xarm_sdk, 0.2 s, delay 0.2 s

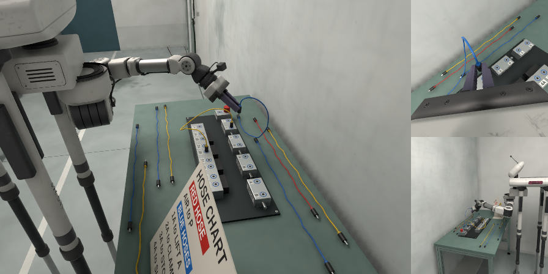R 699 99 206, 64 -45 -62, -56 -83 3, 12. Base. Camera 401 -722 648, 18 82 -55, 97 -23 -2
arm.set_servo_cartesian([699.4, 99.4, 206.0, 177.0, -51.4, -31.6])
arm.set_gripper_position(94)
base.move(0.0, 0.0, 0.0)

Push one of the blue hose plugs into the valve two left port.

arm.set_servo_cartesian([629.3, 124.2, 157.4, 179.3, -54.8, -61.6])
arm.set_gripper_position(0)
base.move(-0.1, -0.1, 0.0)
